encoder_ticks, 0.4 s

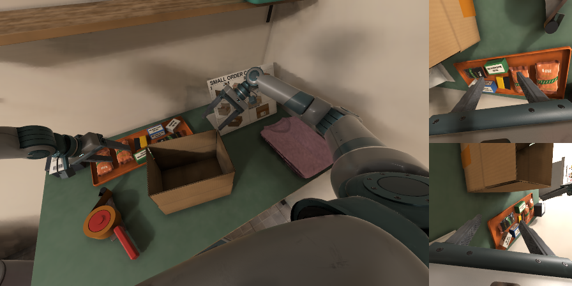R joints 50 50 -49 91 108 -75 42, 617 -219 967, -2 74 -67, 27 65 71, 97. L joints 115 42 -147 116 69 -19 87, 611 205 944, 33 -38 -86, 2 92 -40, 83. Torso joints 765. Base. Head -22 52. Camera 126 -29 1483, 57 -23 -79, -37 -93 0
2622,2614,1491,3078,3272,1194,2528,97,3359,2523,379,3364,2829,1830,3036,83,765,0,0,2048,1798,2639

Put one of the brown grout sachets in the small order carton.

2765,2481,1416,2998,3122,1147,2525,97,3279,2427,529,3088,3243,1548,2686,83,765,0,0,2048,1799,2639
